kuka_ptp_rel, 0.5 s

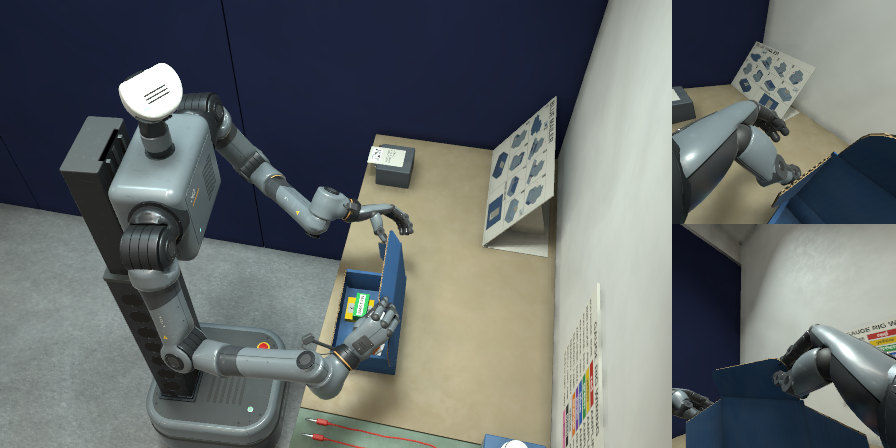R joints 4 16 15 104 110 -55 -37, 581 -192 1083, 33 92 -23, 64 -3 77, 0, tips 21 40 122, 24 55 126, 6 49 123, -13 48 121. L joints 12 22 -40 109 -27 -68 125, 604 84 998, 64 -47 -61, -60 -80 -1, 50, tips 17 -14 124, 27 -80 125, 6 -81 124, -16 -81 121. Torso joints 728. Base. Camera 603 -1050 2406, -9 63 -77, 99 12 -2

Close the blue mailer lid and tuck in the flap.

R: PTP_REL {A1 2.93, A2 -2.28, A3 3.08, A4 -12.19, A5 15.31, A6 -12.89, A7 -30.31}
R: SET_thumb({thumb_x 2.1, thumb_y 0.9, thumb_z -0.3})
R: SET_index({index_x 0.0, index_y 1.7, index_z 0.7})
R: SET_middle({middle_x 0.0, middle_y -1.1, middle_z -0.7})
R: SET_ring({ring_x -0.2, ring_y -2.8, ring_z -0.8})
L: PTP_REL {A1 0.70, A2 -0.81, A3 0.14, A4 2.20, A5 0.43, A6 -2.81, A7 -1.61}
L: GRIP(55.3)
L: SET_thumb({thumb_x -1.3, thumb_y 3.5, thumb_z -1.0})
